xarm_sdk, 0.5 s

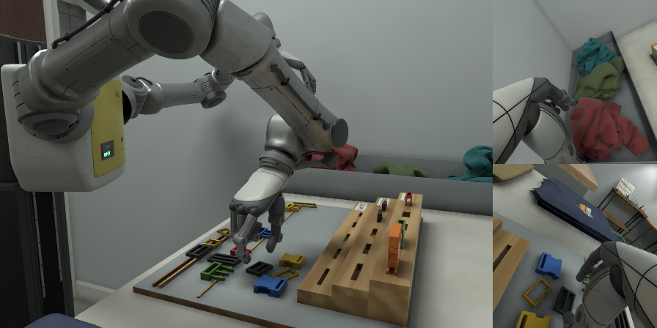R 491 -331 42, -3 -3 -100, -62 -78 4, 33, tips 14 17 124, 16 85 125, 7 47 80, -11 43 71. L 591 325 294, 0 0 -100, -100 0 0, 104, tips 9 10 133, 25 -112 135, 6 -113 135, -11 -113 131. Base. Camera 490 -987 329, -3 98 -19, 100 3 0
right.set_servo_cartesian([490.7, -331.0, 41.6, 177.5, -0.1, -38.3])
right.set_gripper_position(272)
right.move_thumb(13.9, 16.6, 124.3)
right.move_index(16.3, 84.6, 125.4)
right.move_middle(6.8, 47.4, 79.9)
right.move_ring(-10.6, 43.1, 71.3)
left.set_servo_cartesian([591.3, 325.2, 293.6, 179.9, 0.0, -90.0])
left.set_gripper_position(850)
left.move_thumb(8.8, 9.9, 133.1)
left.move_index(24.9, -112.5, 134.8)
left.move_middle(6.5, -112.6, 135.3)
left.move_ring(-11.4, -113.3, 131.3)
base.move(0.0, 0.0, 0.0)

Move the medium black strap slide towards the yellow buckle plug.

right.set_servo_cartesian([490.6, -329.5, 24.9, 177.9, 0.1, -38.8])
right.set_gripper_position(273)
right.move_thumb(13.9, 16.3, 124.4)
right.move_index(16.3, 84.7, 125.4)
right.move_middle(6.9, 47.4, 80.0)
right.move_ring(-11.1, 43.0, 71.4)
left.set_servo_cartesian([591.3, 325.2, 293.7, 179.9, 0.0, -90.0])
